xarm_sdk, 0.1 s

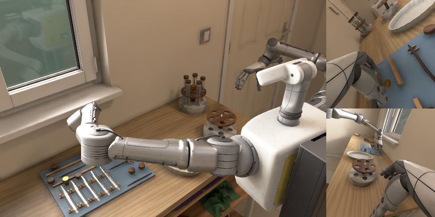R 559 -366 1025, -24 28 -93, 35 92 18, 104, tips 9 -10 133, 25 112 135, 6 113 135, -11 113 131. L 658 431 883, 10 2 -99, -24 97 0, 19, tips 16 -26 122, 18 -76 123, 7 -47 80, -11 -43 71. Base. Camera -424 741 1799, 73 -42 -54, -51 -86 -1
right.set_servo_cartesian([559.4, -366.1, 1025.2, 168.9, -18.8, 162.9])
right.set_gripper_position(850)
right.move_thumb(8.8, -10.0, 133.1)
right.move_index(24.9, 112.3, 134.9)
right.move_middle(6.5, 112.7, 135.3)
right.move_ring(-11.3, 113.1, 131.3)
left.set_servo_cartesian([658.4, 431.0, 883.1, -180.0, 6.0, -166.3])
left.set_gripper_position(153)
left.move_thumb(15.7, -26.3, 121.9)
left.move_index(17.5, -75.8, 123.4)
left.move_middle(6.6, -46.6, 80.0)
left.move_ring(-10.7, -43.4, 71.4)
base.move(0.0, 0.0, 0.0)

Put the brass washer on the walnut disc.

right.move_thumb(8.8, -9.9, 133.1)
right.move_index(24.9, 112.2, 134.9)
right.move_middle(6.5, 112.7, 135.4)
right.move_ring(-11.4, 113.0, 131.4)
left.set_servo_cartesian([657.8, 429.6, 883.1, -180.0, 6.0, -166.3])
left.set_gripper_position(152)
left.move_thumb(15.4, -26.5, 121.9)
left.move_index(17.7, -75.7, 123.4)
left.move_middle(7.3, -46.7, 80.2)
left.move_ring(-11.4, -43.3, 71.5)
base.move(-0.1, -0.1, 0.0)
